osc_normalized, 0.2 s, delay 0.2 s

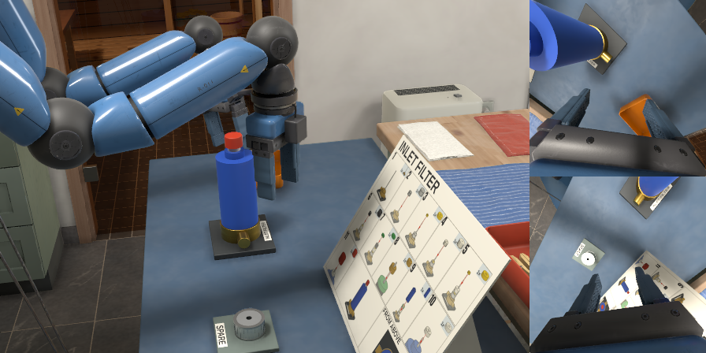R 592 -69 220, 0 0 -100, 60 80 0, 60. L 523 271 155, 18 -11 -98, -55 81 -20, 94. Base. Camera 527 -1035 695, 4 90 -43, 100 -7 -5

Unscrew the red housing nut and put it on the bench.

[-0.044, 0.212, 0.032, 0.012, -0.002, -0.231, -0.28, -0.050, -0.021, 0.009, -0.108, -0.004, 0.188, -1.00, 0.000, 0.000, 0.000]
